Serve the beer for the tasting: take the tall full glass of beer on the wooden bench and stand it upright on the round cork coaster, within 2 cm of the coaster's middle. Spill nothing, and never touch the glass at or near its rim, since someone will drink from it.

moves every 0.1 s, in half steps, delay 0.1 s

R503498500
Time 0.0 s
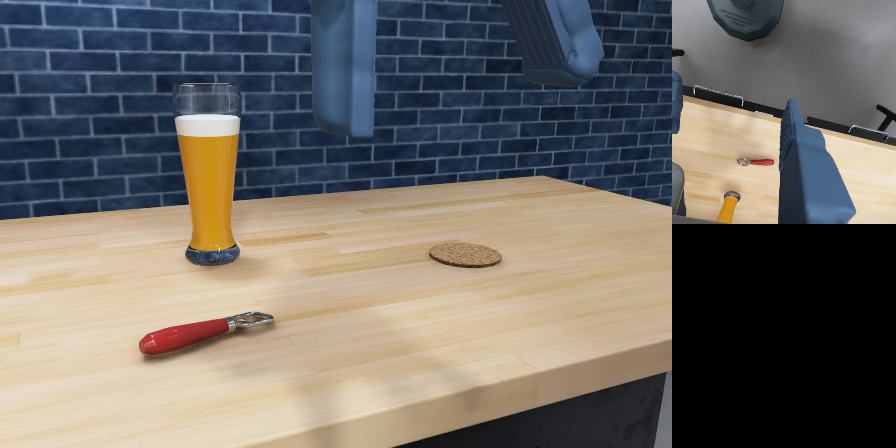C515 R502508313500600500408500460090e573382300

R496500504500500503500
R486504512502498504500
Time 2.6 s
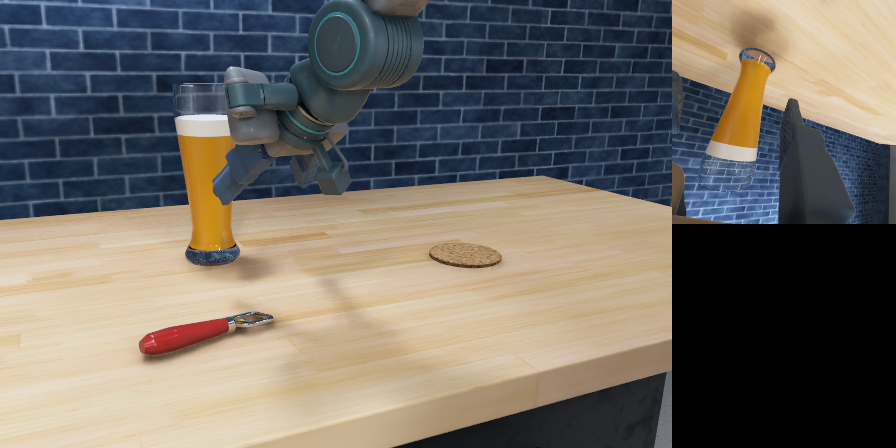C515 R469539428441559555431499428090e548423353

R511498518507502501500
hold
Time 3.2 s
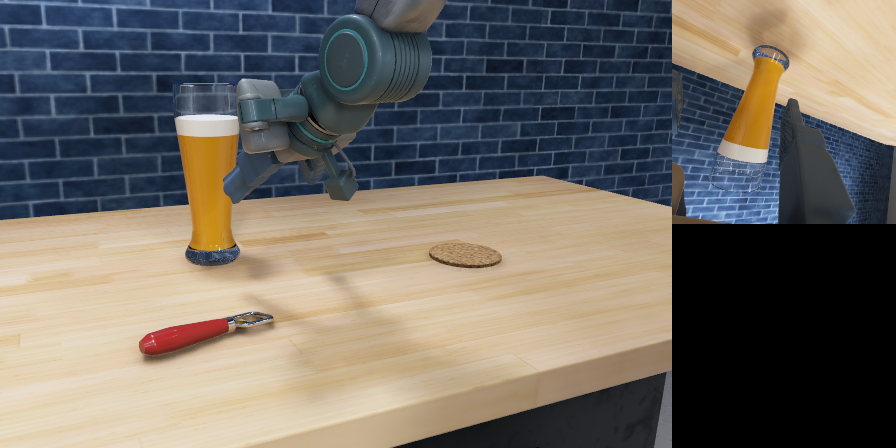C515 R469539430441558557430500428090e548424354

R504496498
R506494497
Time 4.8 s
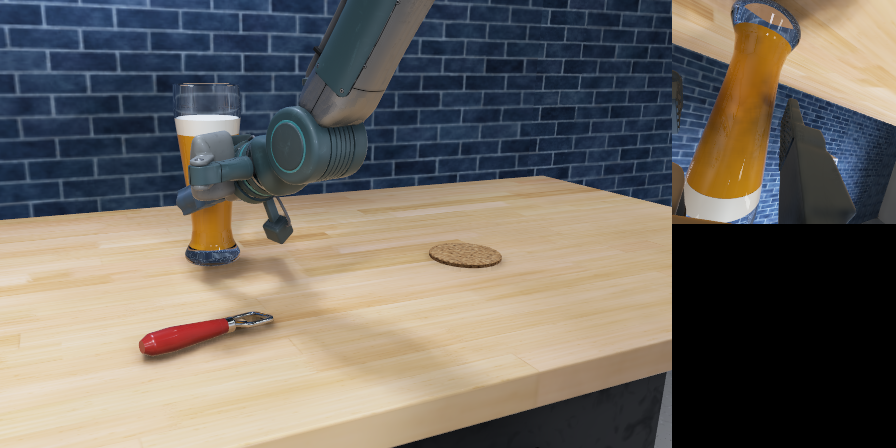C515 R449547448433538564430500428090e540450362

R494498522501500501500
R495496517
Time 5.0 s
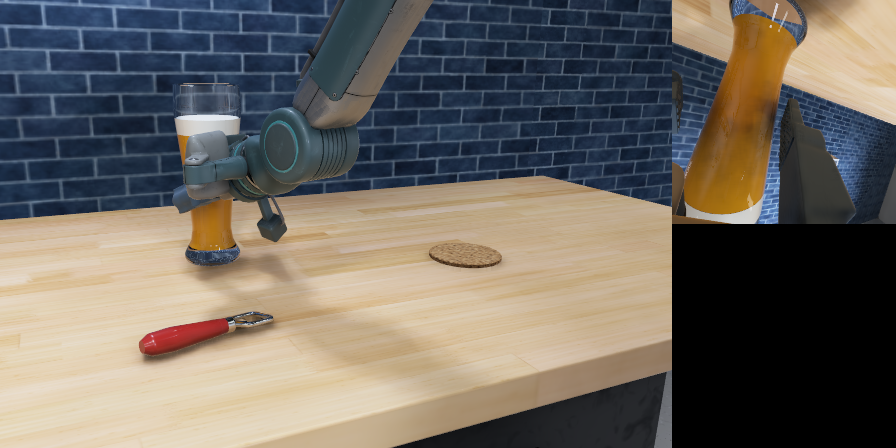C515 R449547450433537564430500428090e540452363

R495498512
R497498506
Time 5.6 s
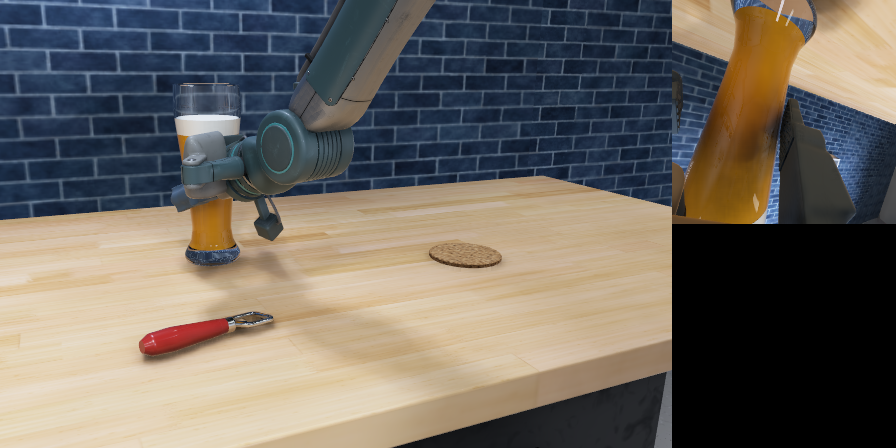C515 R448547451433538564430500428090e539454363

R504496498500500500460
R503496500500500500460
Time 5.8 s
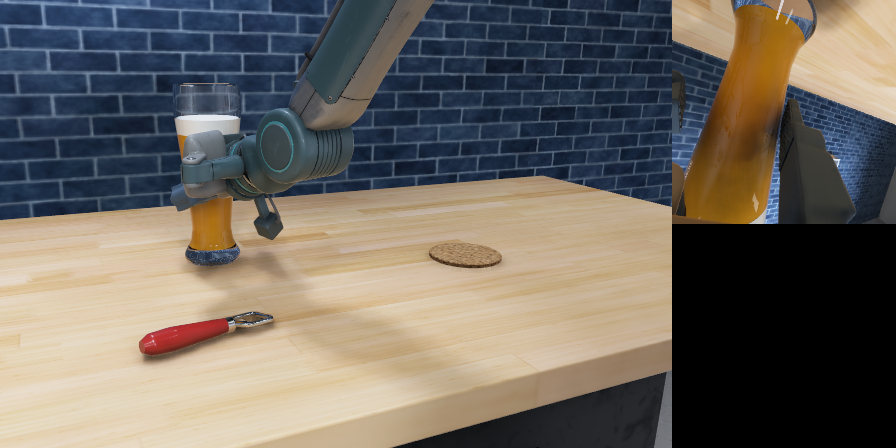C515 R448547451433538564430500428070e539454363

R503496500500500500460
R503496500500500500490
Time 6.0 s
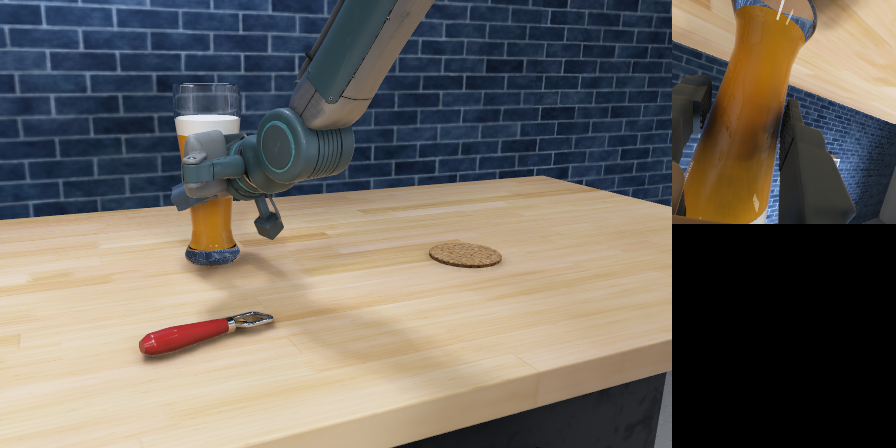C515 R448547451433538564430500428070e539454363

R503492500500500500490
R503484500500500500490
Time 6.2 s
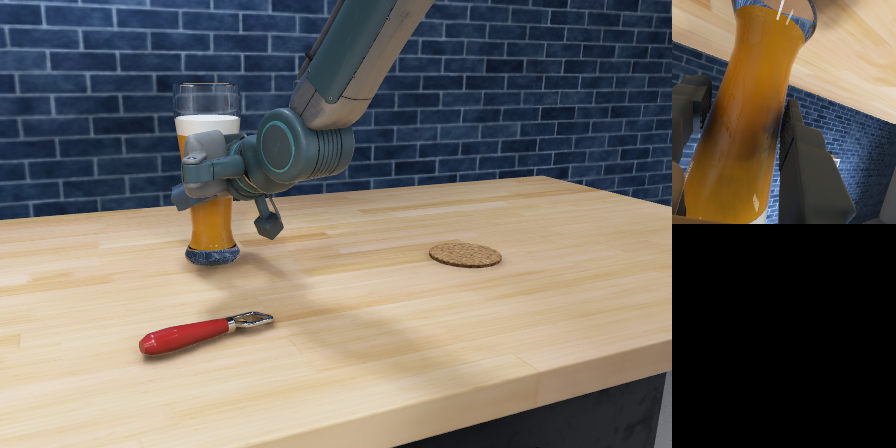C515 R448547451433538564430500428070e540454363

R501472499
R501454499
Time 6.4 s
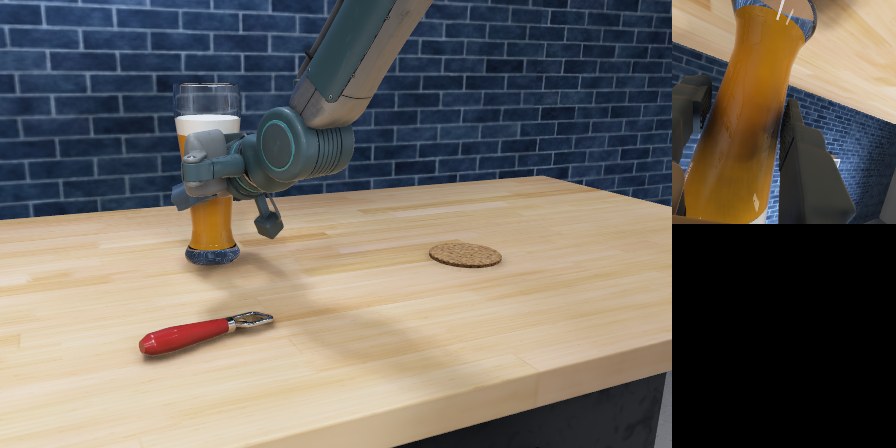C515 R448546452433538564430499428070e540453363

R503448497
R506452497
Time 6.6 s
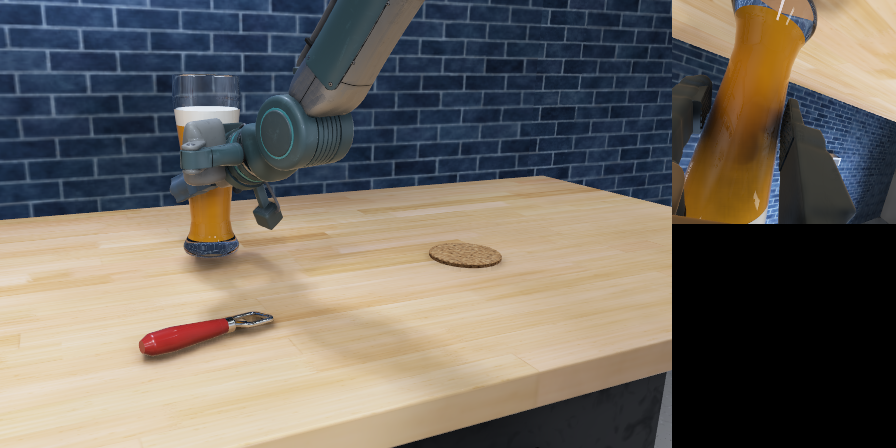C515 R448541452433538564430499428070e540449362

R506468497
hold
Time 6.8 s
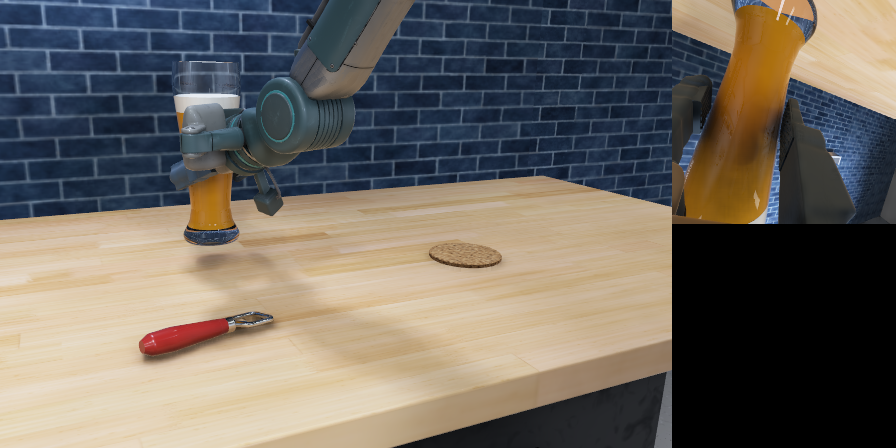C515 R448538451433538564430499428070e541447362

hold
hold
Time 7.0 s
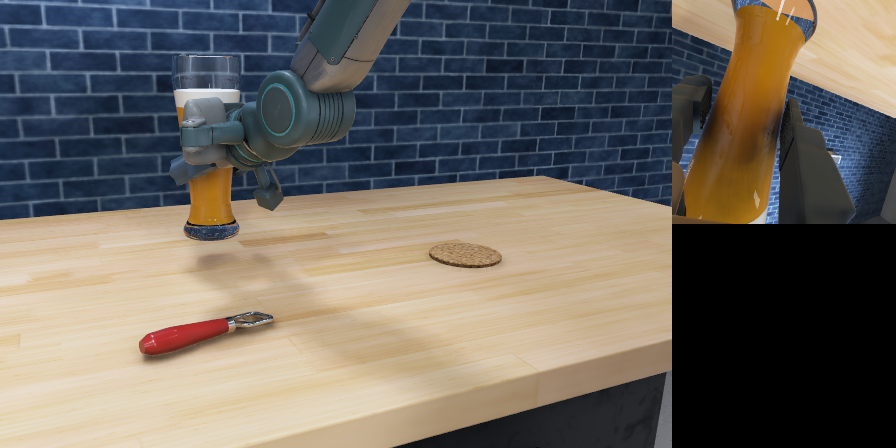C515 R448538451433538564430499428070e541447362

R511490499504502498500
R521490500
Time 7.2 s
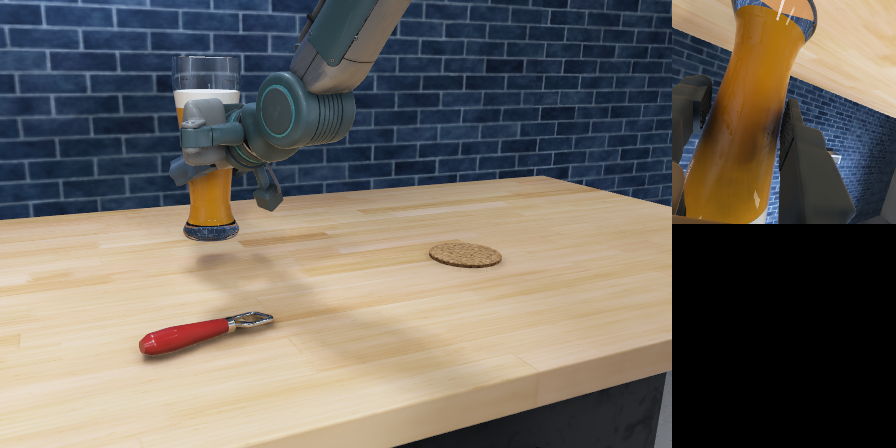C515 R448538451434538565430499428070e541446362

R538488502501504499500
R557488506501506499500
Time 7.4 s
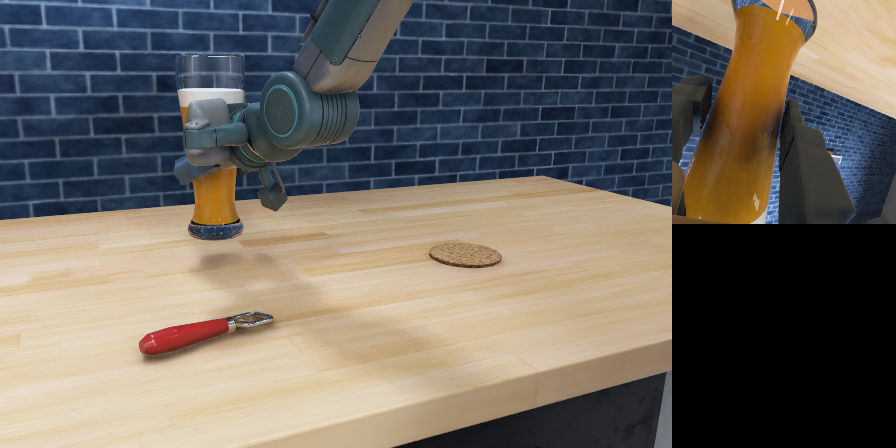C515 R451538452434538565429500429070e542445362

R578484509501510499500
R594486509501512499500
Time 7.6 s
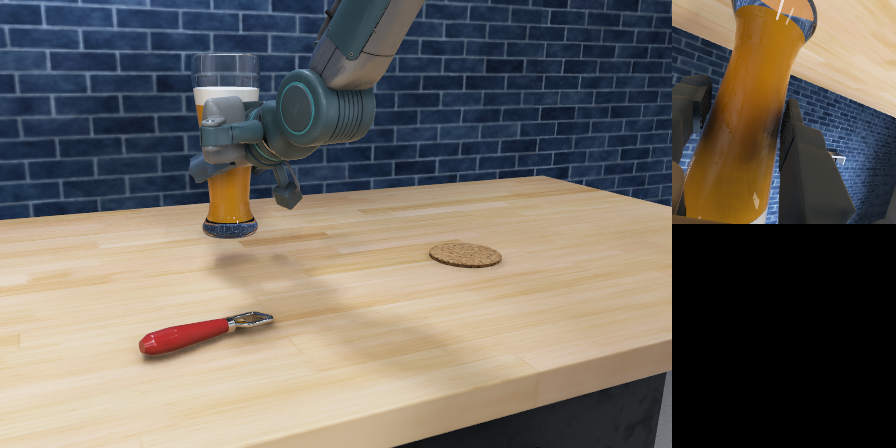C515 R458537453436538567427500431070e544441363

R608484511501514499500
R618486512501514499500
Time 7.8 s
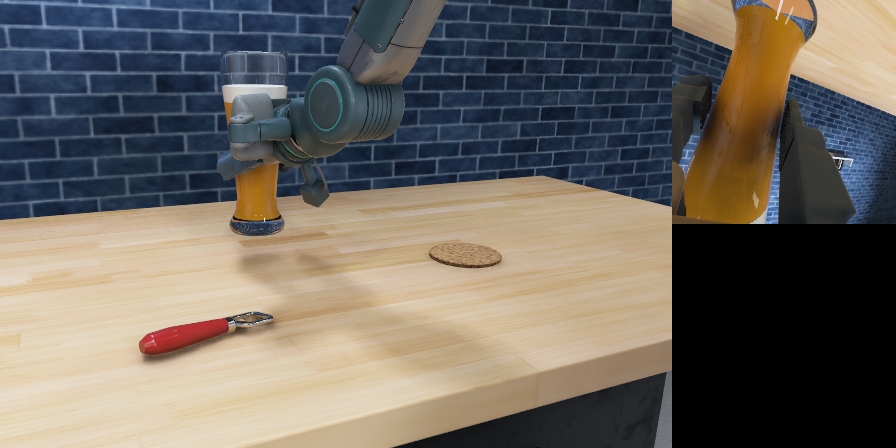C515 R471536454441537571423500436070e548437364

R622486513501514499500
R624488515501516499500
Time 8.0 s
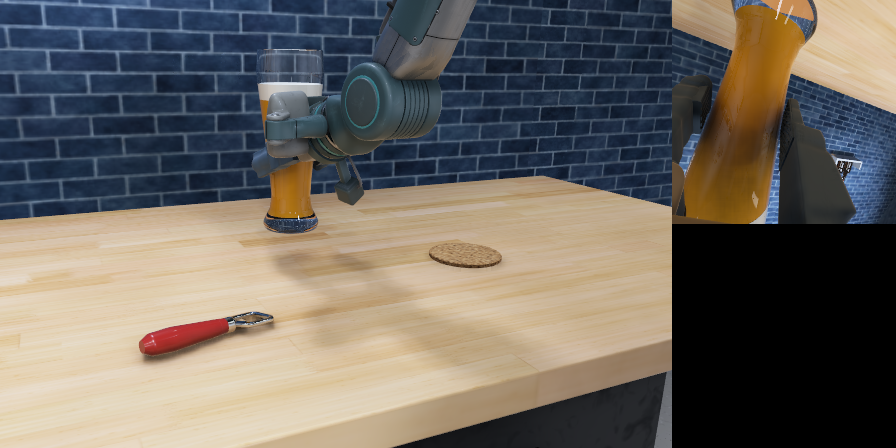C515 R483535456444537574420500439070e553433365

R622492513501516499500
R624494512501516499500
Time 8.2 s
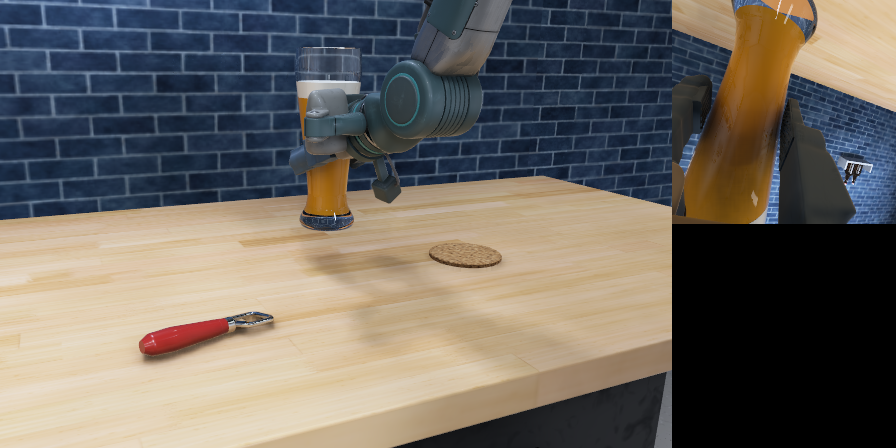C515 R492535457447537576418500443070e557430366

R624496512501516499500
R622498513501516499500
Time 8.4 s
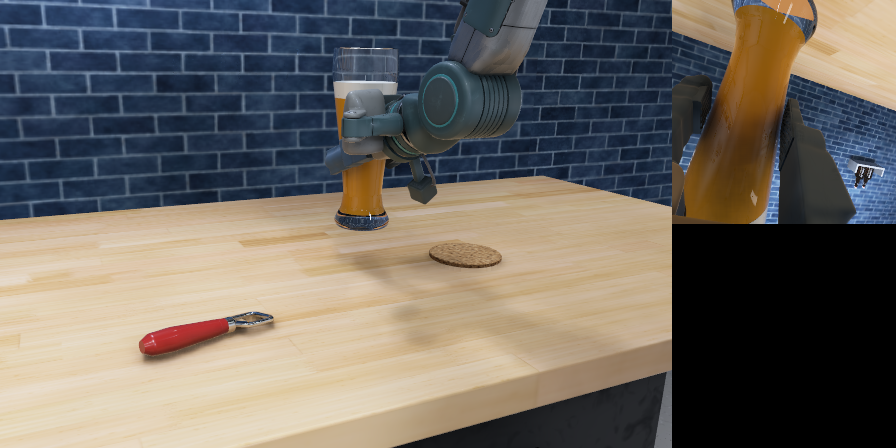C515 R504535458451537579415500447070e562427368

R618502512501514499500
R611506511500514497500
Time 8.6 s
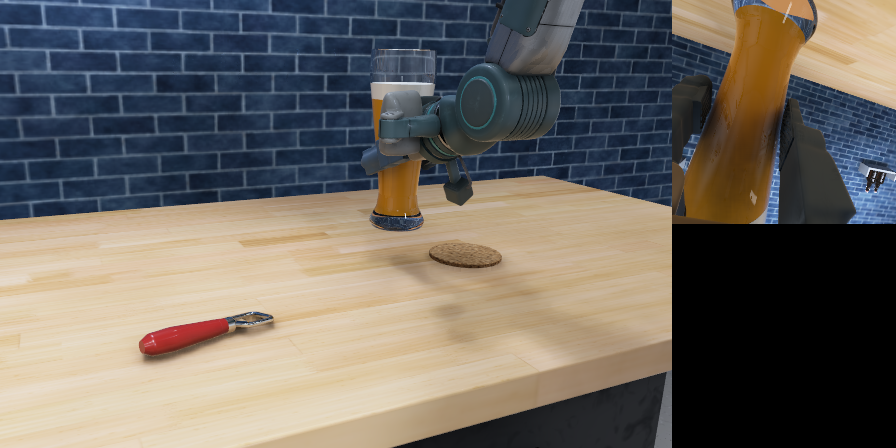C515 R519536460456537582412500453070e567426370

R597514509500512497500
R578518509501510499500
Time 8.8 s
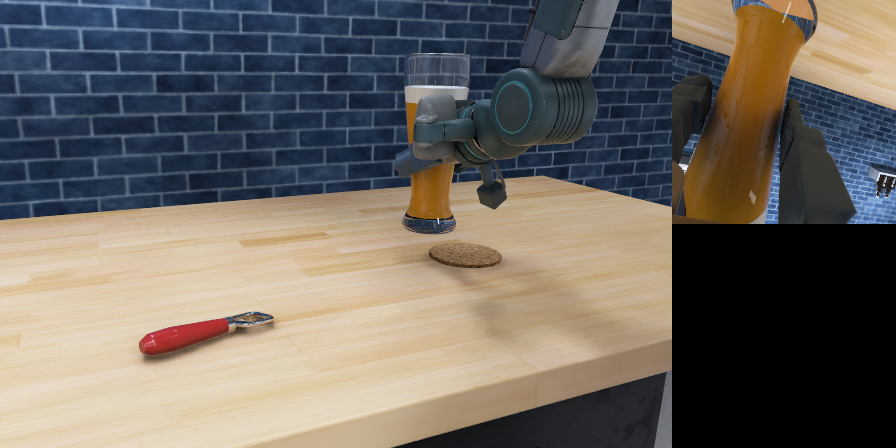C515 R528537461459537583410500456070e571425372

R557526506501506499500
R538528502501506499500
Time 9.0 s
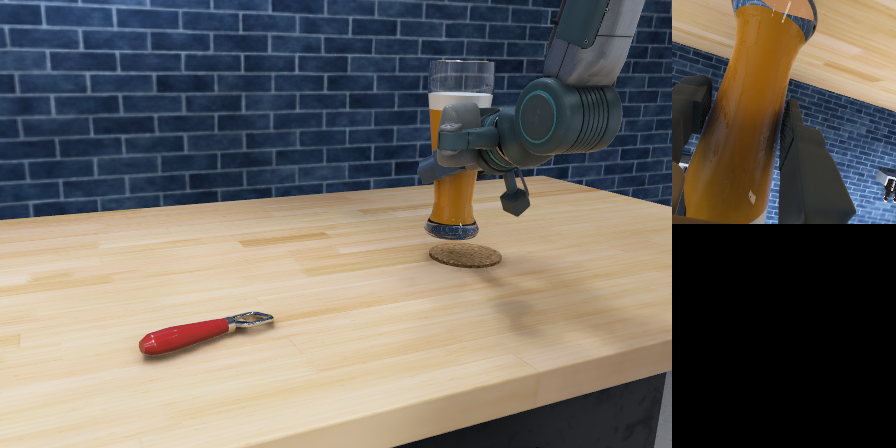C515 R533541462461537584409500458070e573428375

R520524499
R508516497
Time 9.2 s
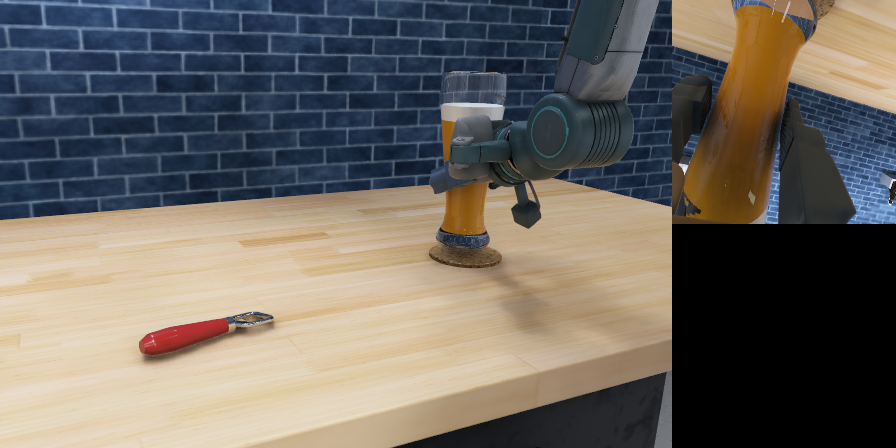C515 R534543462462537585409500459070e574430376

R503510497
R501504496
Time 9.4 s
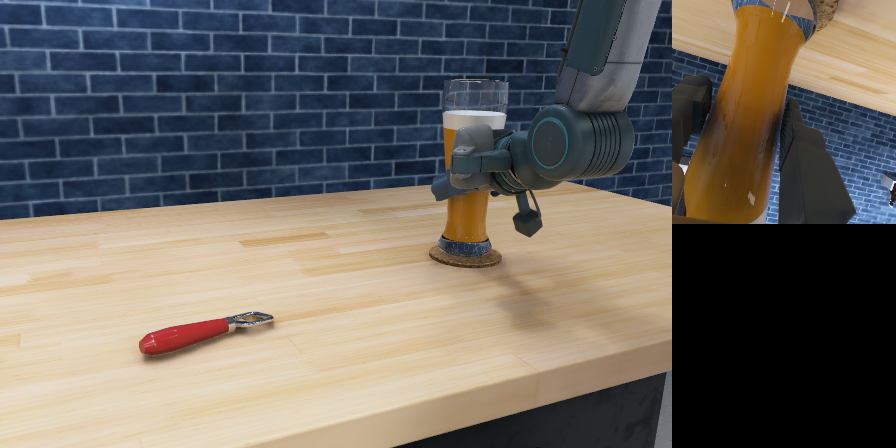C515 R535545462462537585409500459070e573431377

R500500497
R501500496
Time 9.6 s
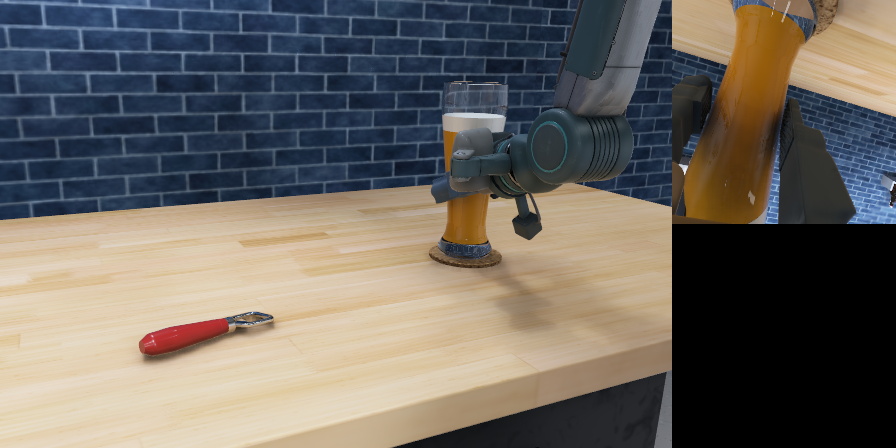C515 R534545462462537585409500459070e573432377

R501500496499500499500
hold
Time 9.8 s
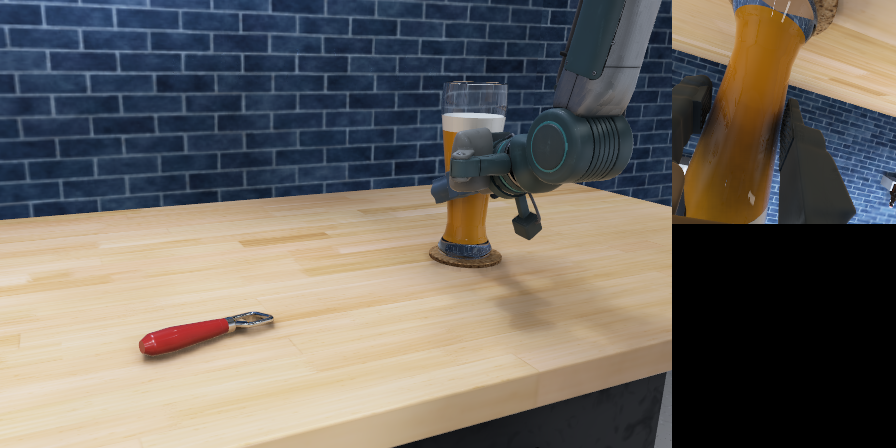C515 R534545462462537585409500459070e573432377

hold
hold
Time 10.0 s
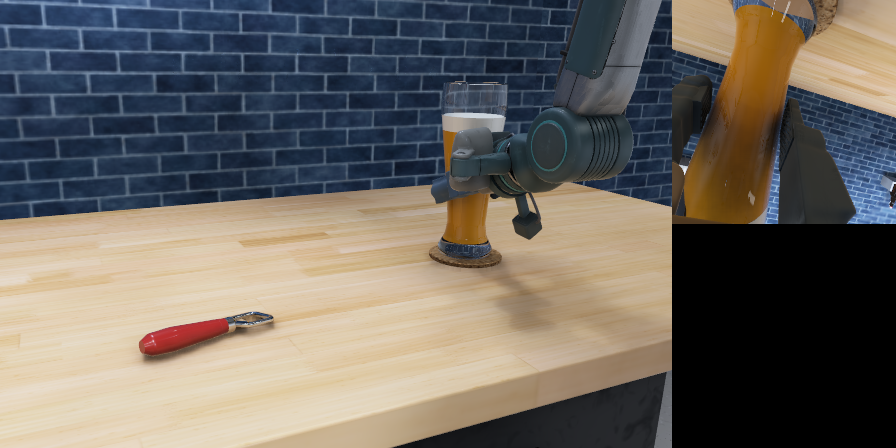C515 R534545462462537585409500459070e573432377

R501502496500500500520
hold
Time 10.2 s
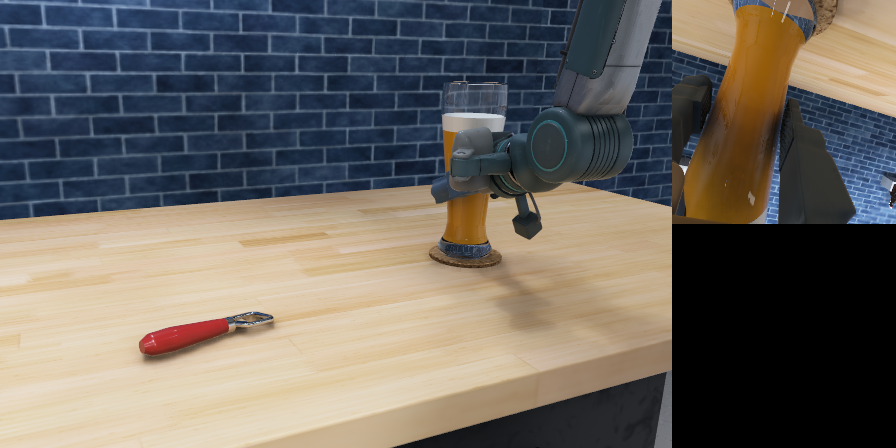C515 R535546462462537585409500459076e573432377

hold
R500496500
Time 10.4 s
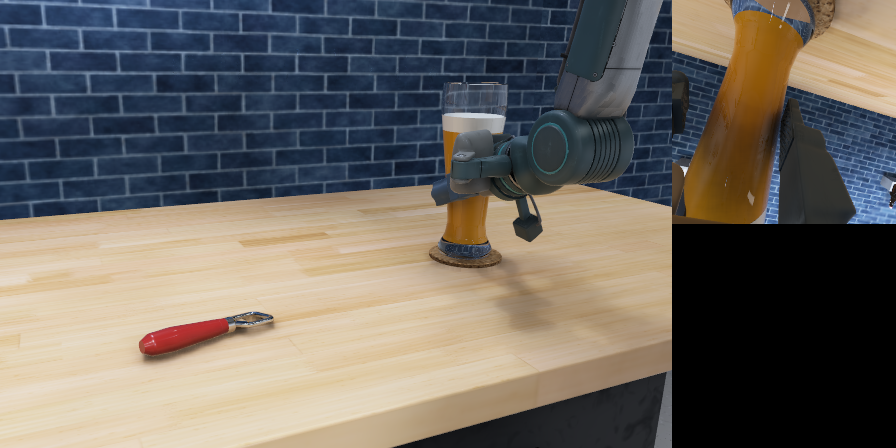C515 R534546462462537585409500459090e573432377

R500496497
R502496491
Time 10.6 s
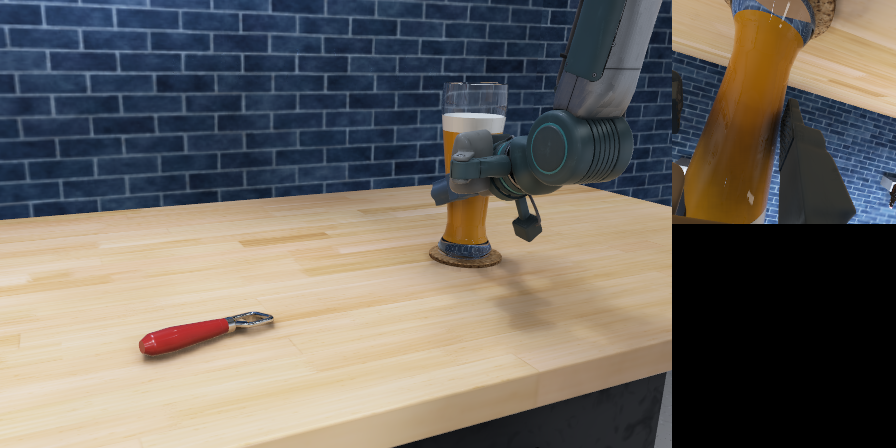C515 R534546462462537585409500459090e573432377

R502496483
R503494473
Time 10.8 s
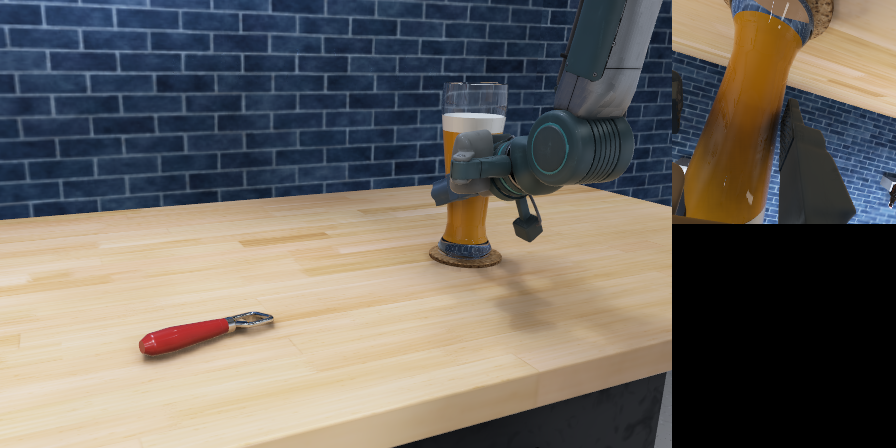C515 R535546461462537585409500459090e573432377

R505492461499500499500
R513490453496500499500
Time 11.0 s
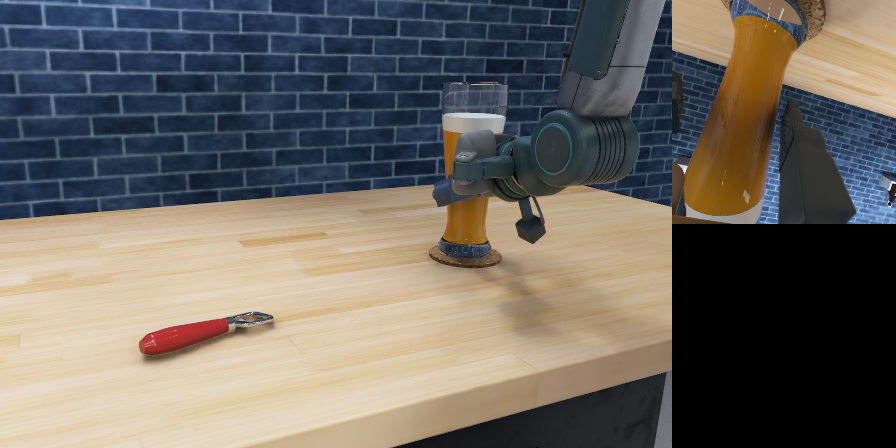C515 R535545456462538584409500459090e572430376

R522484442490500496500
R529480432481500491500
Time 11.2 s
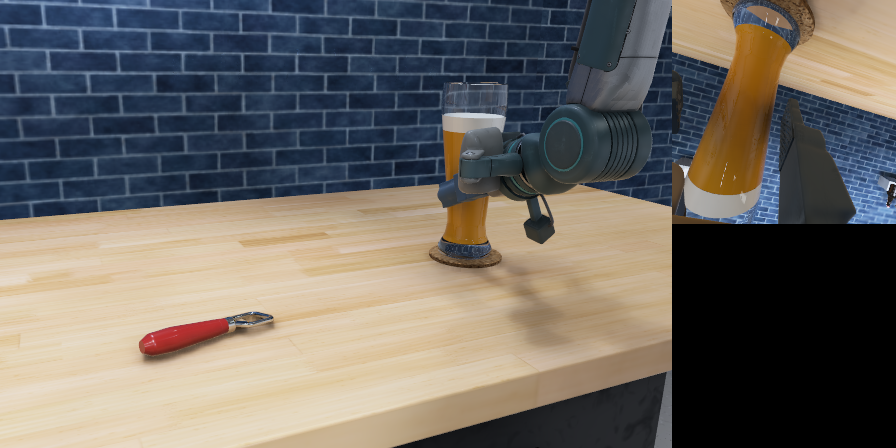C515 R537544452463540583409500459090e573427374

R533472427475500489500
R533468425473500489500
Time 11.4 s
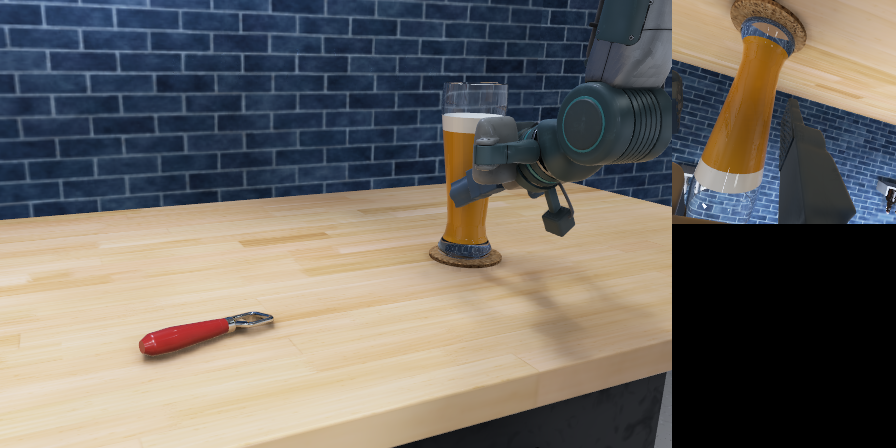C515 R541541443465551579409500459090e575419370

R532466429474500490500
R527466441481500491500
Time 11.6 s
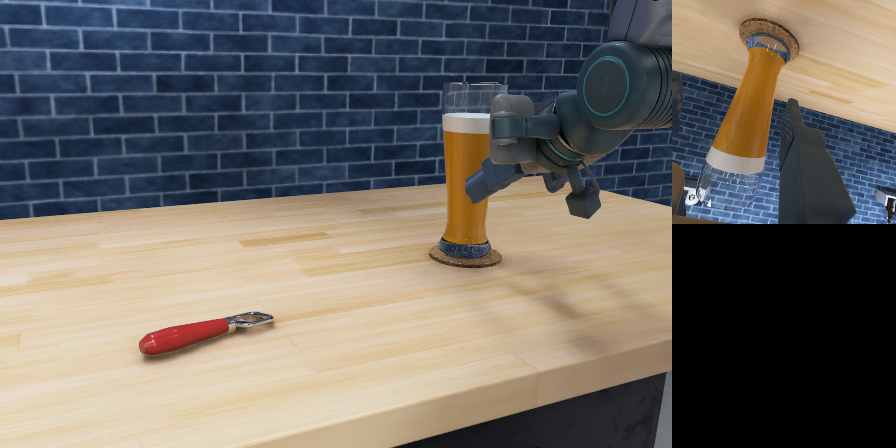C515 R544538436467558574409500459090e577411364

R520472456488500495500
R513480471494500497500
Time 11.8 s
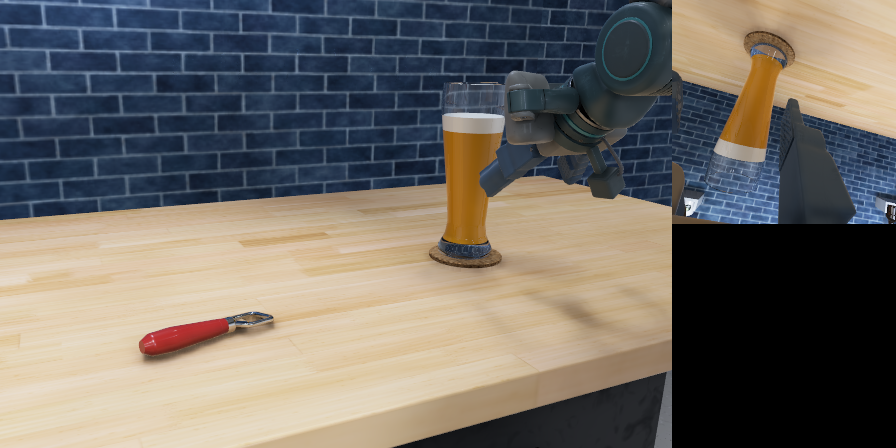C515 R545536433467560573409500459090e579406360

R508488483
hold
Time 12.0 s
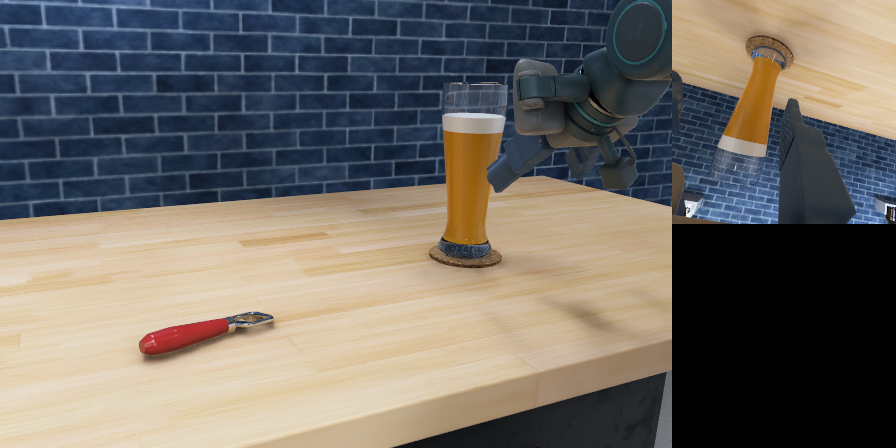C515 R546535431468561572409500459090e580404359

hold
hold
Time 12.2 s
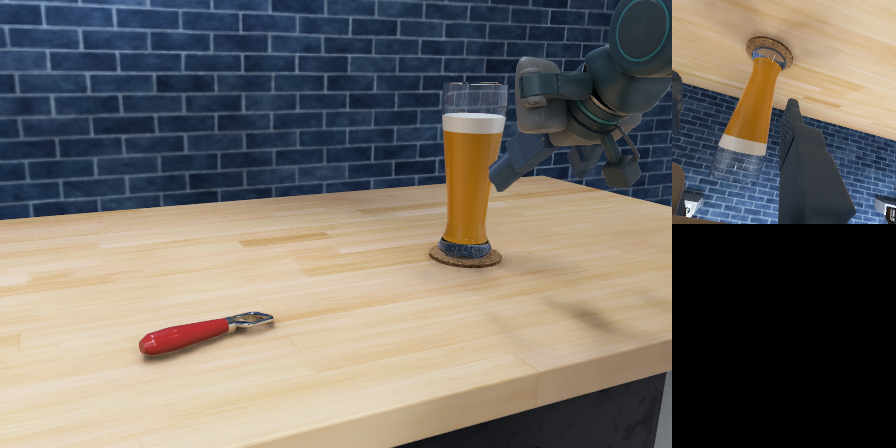C515 R546535431468561572409500459090e580404358

hold
hold
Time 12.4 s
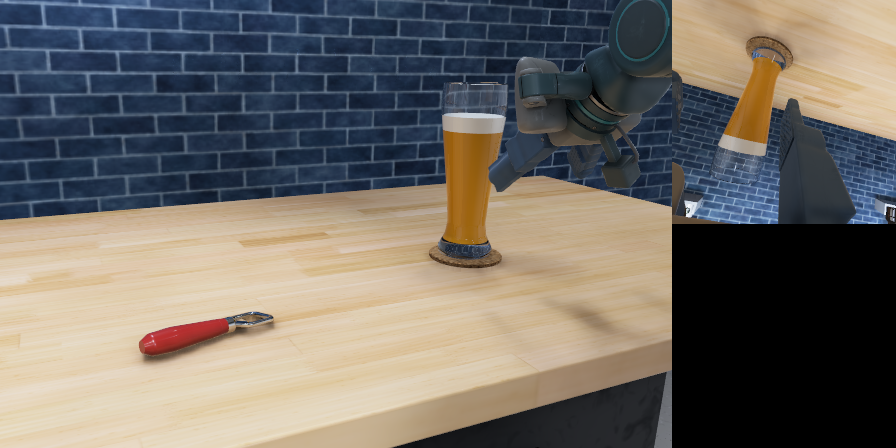C515 R546535431468561572409500459090e580404358

hold
hold
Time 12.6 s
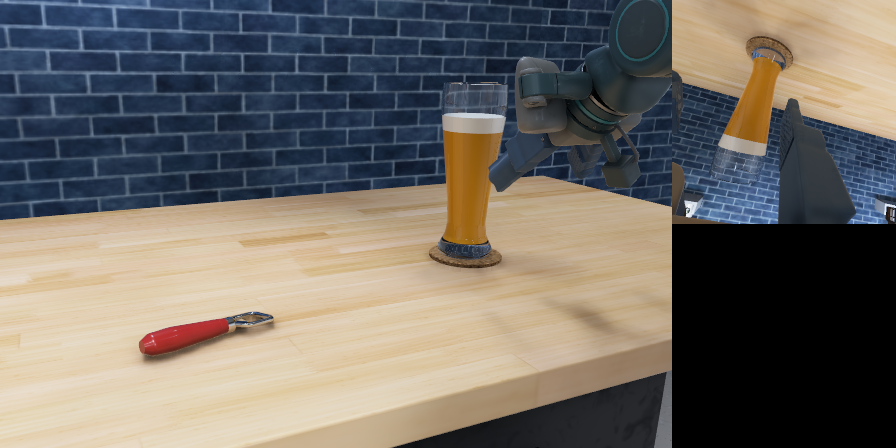C515 R546535431468561572409500459090e580404358

hold
hold
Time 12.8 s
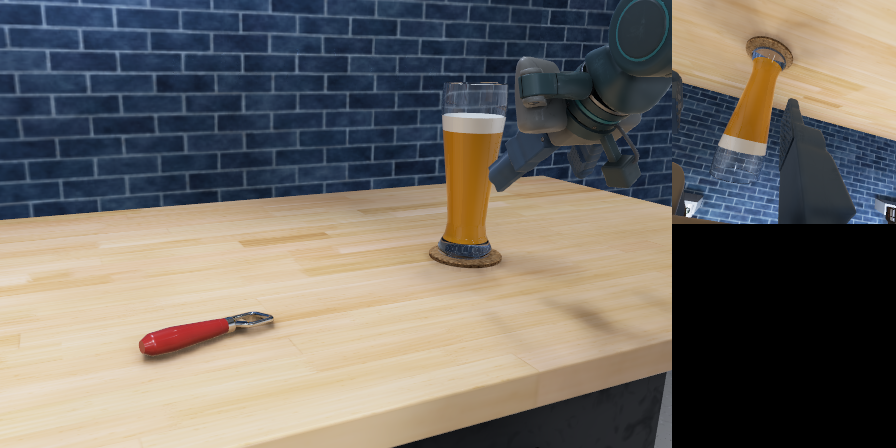C515 R546535431468561572409500459090e580404358

hold
hold
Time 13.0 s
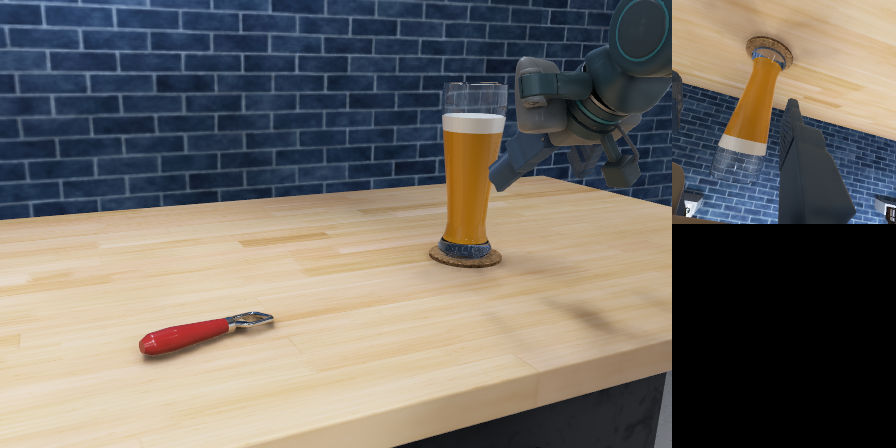C515 R546535431468561572409500459090e580404358

hold
hold
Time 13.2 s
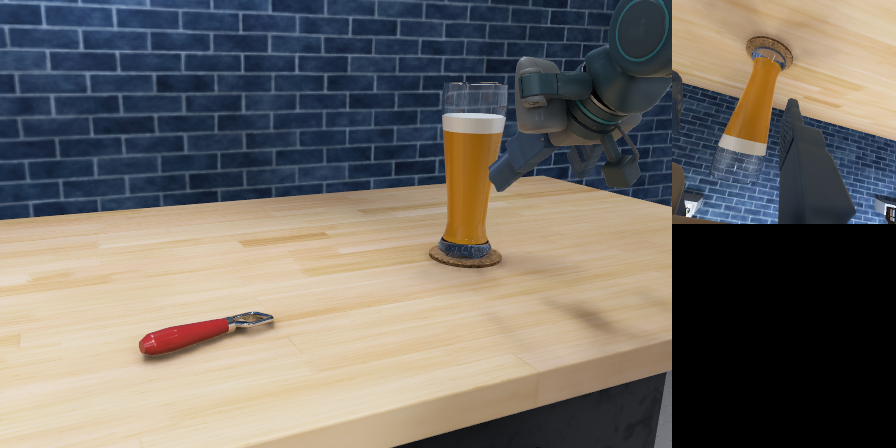C515 R546535431468561572409500459090e580404358

hold
hold
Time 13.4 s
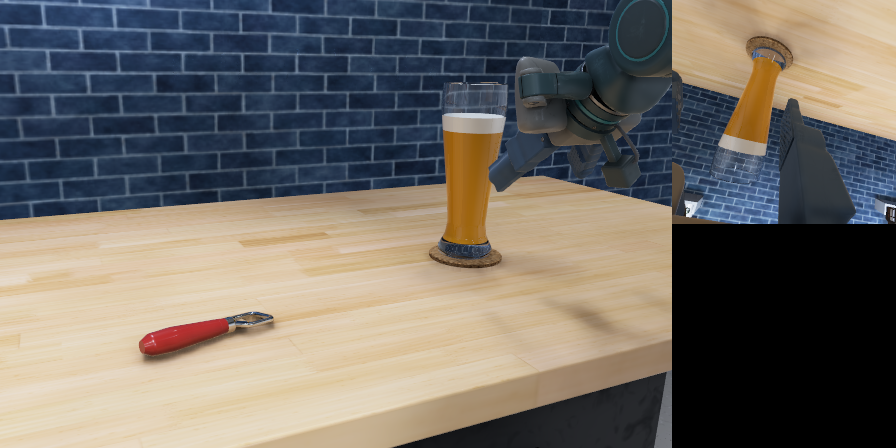C515 R546535431468561572409500459090e580404358

hold
hold
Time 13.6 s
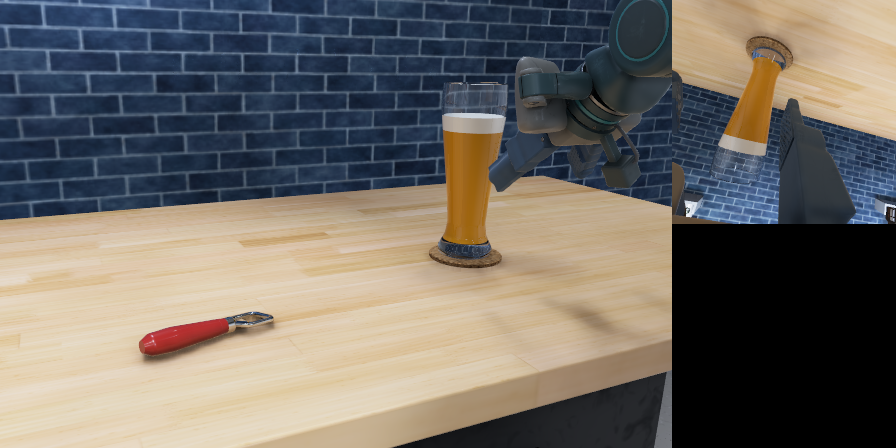C515 R546535431468561572409500459090e580404358

done
